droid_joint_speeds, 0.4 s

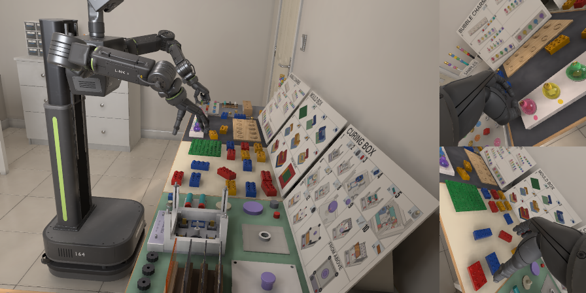R joints -35 108 23 79 132 -51 -44, 519 -484 167, 0 0 -100, 87 49 0, 81, tips 13 -10 103, 18 89 104, 3 90 105, -11 90 102, -24 88 86. L joints 109 54 -125 123 47 -59 88, 507 200 79, 3 0 -100, -100 -4 -3, 0, tips 14 -30 91, 16 -49 92, 5 -36 63, -8 -34 55, -18 -33 50. Torso joints 634. Base. Camera 623 -1489 515, 0 93 -36, 100 3 8

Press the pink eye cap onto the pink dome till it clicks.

[0.00, 0.00, 0.00, 0.00, 0.00, 0.00, 0.00, 0.00, 0.000, 0.000, 0.000, 0.000, 0.000, 0.000, 0.000, 0.000, 0.000, 0.000, 0.000, 0.000, 0.000, 0.000, 0.000, -0.10, -0.02, -0.02, -0.02, -0.12, 0.04, 0.05, 1.00, 0.000, 0.000, 0.000, 0.000, 0.000, 0.000, 0.000, 0.000, 0.000, 0.000, 0.000, 0.000, 0.000, 0.000, 0.000, 0.000, 0.000, 0.000, 0.000]
